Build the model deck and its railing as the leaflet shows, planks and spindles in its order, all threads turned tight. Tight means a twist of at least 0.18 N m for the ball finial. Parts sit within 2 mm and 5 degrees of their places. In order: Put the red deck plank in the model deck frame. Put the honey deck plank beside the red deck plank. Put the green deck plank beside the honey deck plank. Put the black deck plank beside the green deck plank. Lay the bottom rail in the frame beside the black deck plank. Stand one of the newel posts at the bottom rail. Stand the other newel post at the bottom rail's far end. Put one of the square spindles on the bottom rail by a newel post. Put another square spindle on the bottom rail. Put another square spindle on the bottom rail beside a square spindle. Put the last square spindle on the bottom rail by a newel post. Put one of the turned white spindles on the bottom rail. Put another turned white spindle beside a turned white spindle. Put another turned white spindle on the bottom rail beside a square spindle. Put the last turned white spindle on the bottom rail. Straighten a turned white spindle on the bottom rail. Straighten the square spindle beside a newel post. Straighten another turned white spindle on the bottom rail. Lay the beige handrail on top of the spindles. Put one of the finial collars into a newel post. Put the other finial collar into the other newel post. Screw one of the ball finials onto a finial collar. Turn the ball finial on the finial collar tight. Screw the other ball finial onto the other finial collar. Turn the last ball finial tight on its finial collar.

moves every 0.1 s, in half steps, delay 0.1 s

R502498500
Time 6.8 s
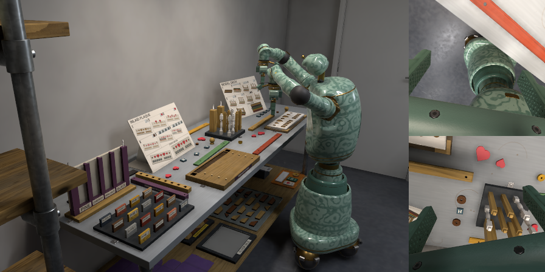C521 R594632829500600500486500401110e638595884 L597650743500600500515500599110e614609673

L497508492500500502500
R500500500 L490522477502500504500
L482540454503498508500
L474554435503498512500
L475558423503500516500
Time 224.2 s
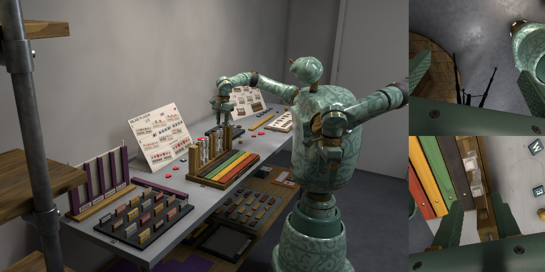C521 R524663717498600498416499554036e570611775 L602649531500600500503500600110e668582561

R498540498502498498500
R502534500
R502528500
R500518500
hold
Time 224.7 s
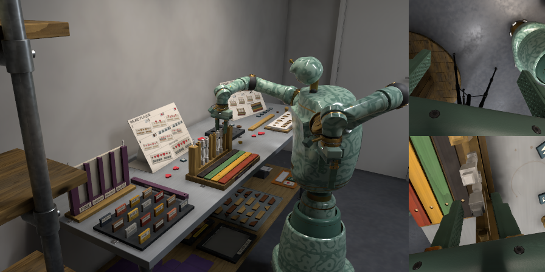C521 R523673717500600500415500552036e568616773 L602649530500600500503500600110e668582561

hold
R502498500500500500473
hold
hold
hold
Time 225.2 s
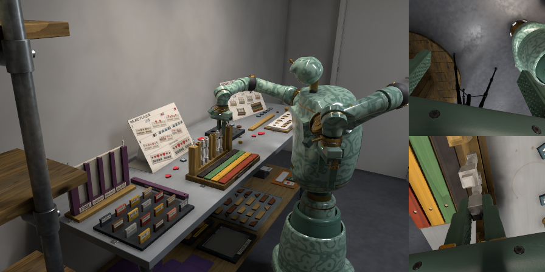C521 R523674717500600500415500552015e568616773 L602649530500600500503500600110e668582561

hold
R500498500500500500493
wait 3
R502500500
R502502500
hold
hold
R500500500500500500511
hold
hold
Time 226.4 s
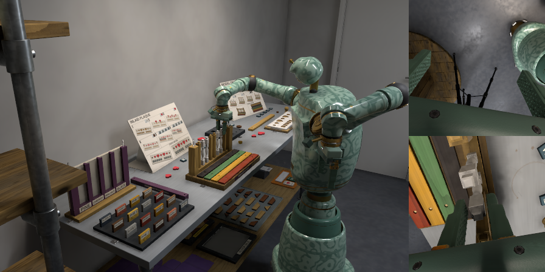C521 R523674716500600500415500552026e568616773 L602649530500600500503500600110e668582561

hold
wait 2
R502476500
R502450502498500502500
R505430510491500505500
R512426519487498509510
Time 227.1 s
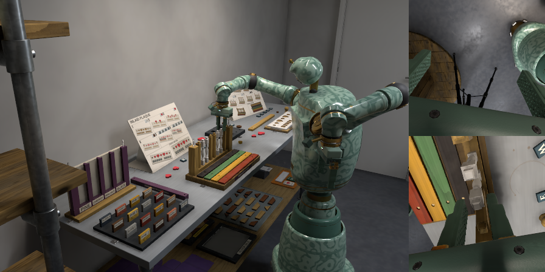C521 R523669717499600499415500552026e569613774 L602649530500600500503500600110e668582561

R514462521485498509500
R511504517488500505500
R503514510494500503500
hold
R502500500
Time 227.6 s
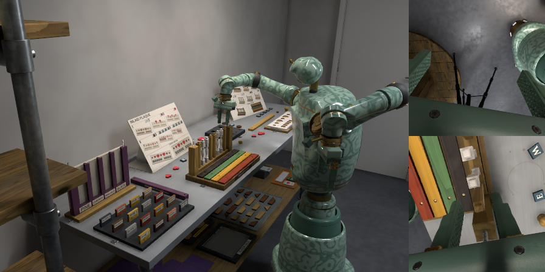C521 R525661721493599488414500552036e576613782 L602649531500600500503500600110e668582561

hold
hold
hold
hold
R500478500
R500456504500498500517
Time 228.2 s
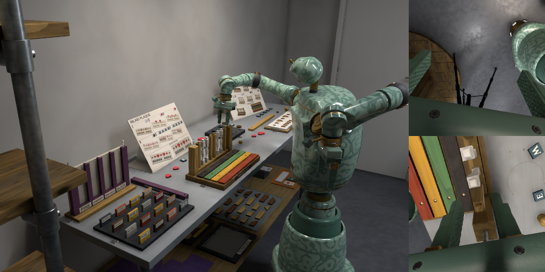C521 R526661721493599489414500552036e576613783 L602649530500600500503500600110e668582561

R497448530502488500500
R495456560504480500500
R491490581504480498500
R490524591504480498500
R490544593506482501500
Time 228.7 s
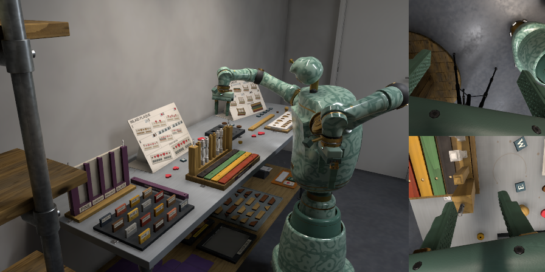C521 R524653735495599490408499539053e580609786 L602649530500600500503500600110e668582561

R490552591506484501500
R492556590504486498500
R490558587504486498500
R490558587506486499500
R490556589506486499500
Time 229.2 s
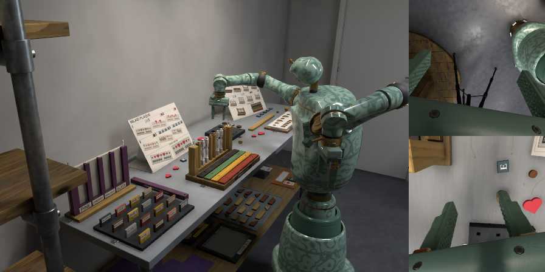C521 R520668760497600493403499525053e587615793 L602649530500600500503500600110e668582561

R490554587504486500500
R492554590504488500500
R492552590506486499500
R490552591506486499500
R490548589504488498500
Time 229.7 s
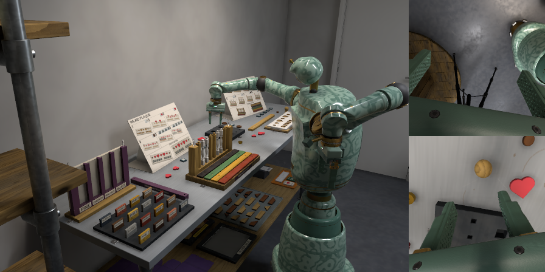C521 R517683784499600497401499511053e589621795 L602649531499600500503500600110e668582561

R490544585504488498500
R492532568504490500500
R494520546504492500500
R496508522
hold
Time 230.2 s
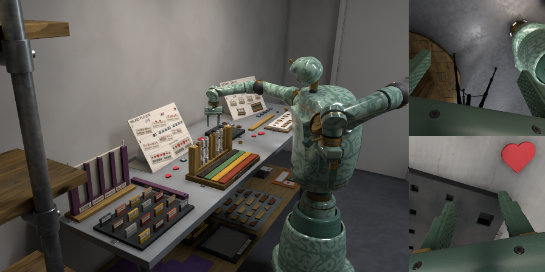C521 R514693802500600499400500502053e585626793 L602649531500600500503500600110e668582561

hold
hold
R500500500
B500498498
B499492490
B498483479
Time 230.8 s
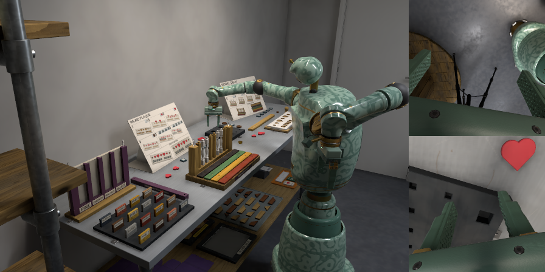C521 R515693804500600500400500502053e585627793 L602649531500600500503500600110e668582562

B496474468
B495467458
B494460449
B493455444
B492452439
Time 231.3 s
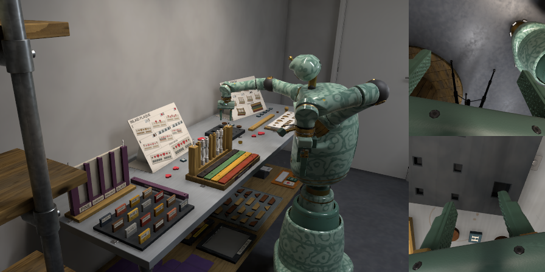C521 R540693840500600500402500518053e605627816 L585649557500600500519500598110e656582575

B492450437
B492449436
B492451439
B493453442
B494459448
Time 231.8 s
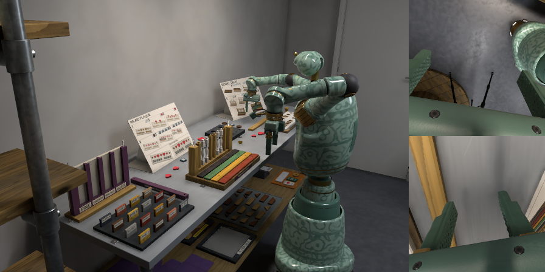C521 R590693888500600500408500540053e648627849 L567649603500600500541500591110e641582603

B495465456
B496473466
B497481476
B499490488
hold
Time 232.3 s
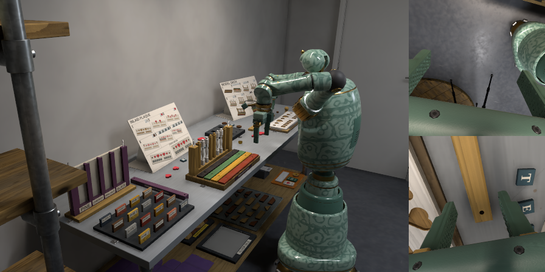C521 R623693910500600500415500552053e678627865 L562648630500600500553500585110e634581623

hold
hold
hold
hold
hold
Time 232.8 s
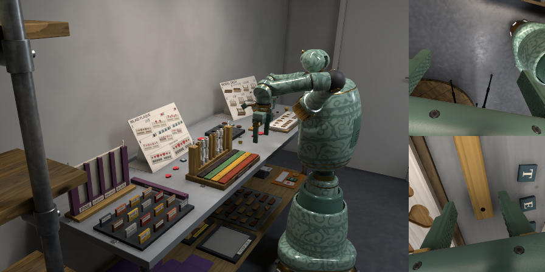C521 R624693910500600500415500552053e680627865 L562649630500600500553500585110e634582624

R500500500
R504510504
R507522509
R505528509
R502526504
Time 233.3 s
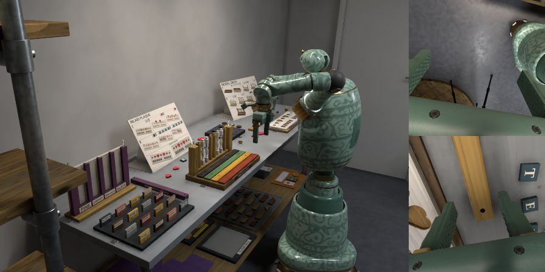C521 R624696911500600500415500552053e679628865 L562649630500600500553500585110e634582624

R500514500
hold
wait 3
R502498500
R502498502
hold
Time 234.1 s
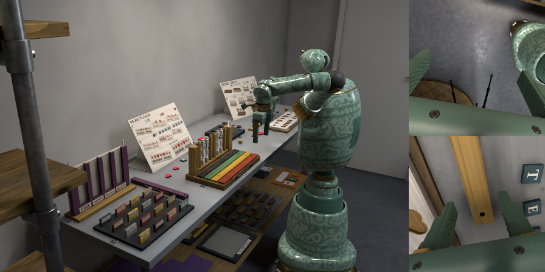C521 R624699911500600500415500552053e678630865 L562649630500600500553500585110e634582624

hold
hold
R500514498
R500532498500502500500
R500546498
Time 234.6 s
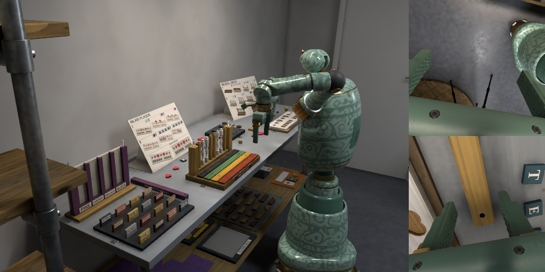C521 R624701911500600500415500552053e678630865 L562649630500600500553500585110e634582624

R502554498
R502546498502500500500
R500530498
R500514498
hold
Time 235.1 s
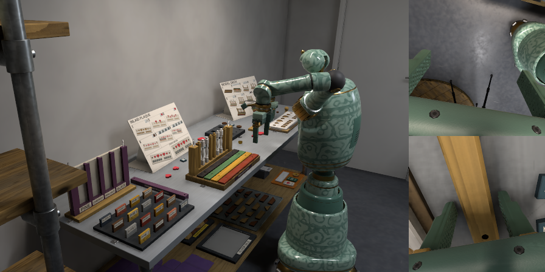C521 R624713911500600500415500553053e676636865 L562649630500600500553500585110e634582624

hold
R502498500500500500472
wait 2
R500500500
R500496500
R500480500
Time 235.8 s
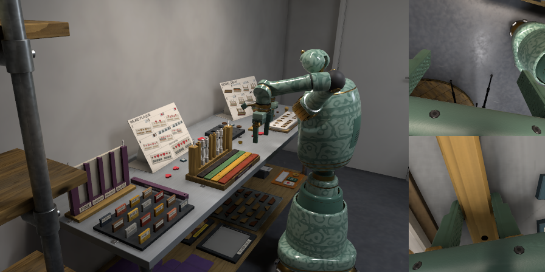C521 R624713911500600500415500553035e676637865 L562649630500600500553500585110e634582624

R500460500
R500452500
R500456498
R500474498
hold
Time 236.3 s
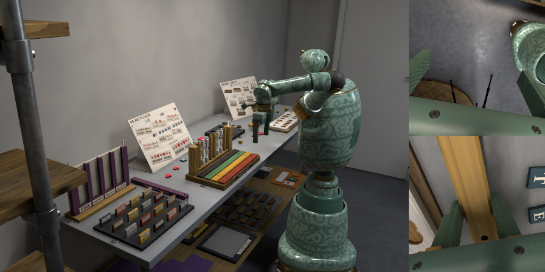C521 R624704911500600501415500553035e678632865 L562649630500600500553500585110e634582624

R500498500
hold
R498496496
R492490479
R484482458498502502500
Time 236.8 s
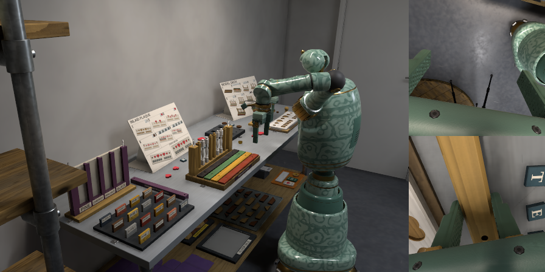C521 R624703911500600501415500553035e678631865 L562649630500600500553500585110e634582624

R472472433498504502500
R461466414498504502500
R458464406498504500500
R458462404496506500500
R458462404
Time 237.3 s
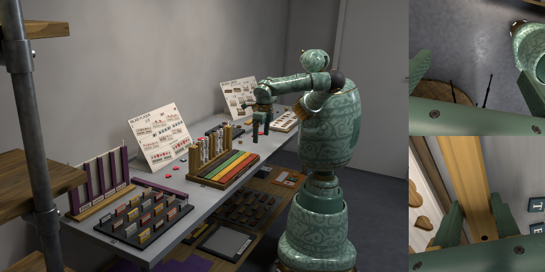C521 R616695892500600501417499556035e683627866 L562649630500600500553500585110e634582624

R458462404498504502500
R456460404498504502500
R456462404496504500500
R456462404498504500500
R456462404498504502500
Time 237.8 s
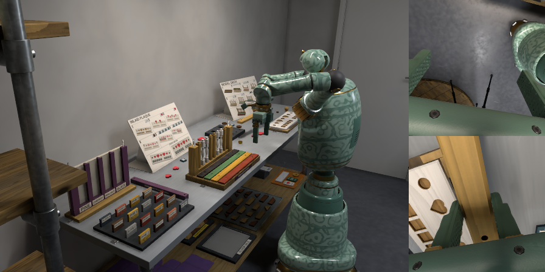C521 R605685866500600501420500560035e677623865 L562649630500600500553500585110e634582624

R458462404498504502500
R456460404498504502500
R456462406498504500500e438474478
R458462404498504500500
R458462404498504502500
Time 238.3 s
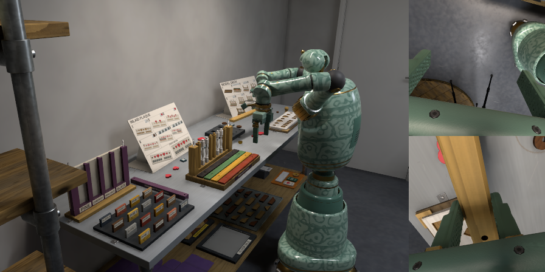C521 R594675839500600501423500564035e663617861 L562649630500600500553500585110e634581623

R458462404498504502500
R458462404498504502500
R456462406498504502500
R458462406498504502500
R458462406498504502500
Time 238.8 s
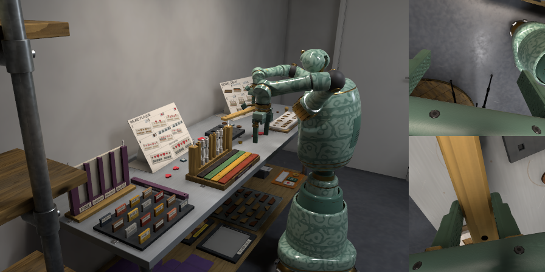C521 R583665813500600501426500567035e645611850 L562649630500600500553500585110e634581623

R458462404498504502500
R458462404498504502500
R458462406498504502500
R458462406500504502500
R458462408500504502500
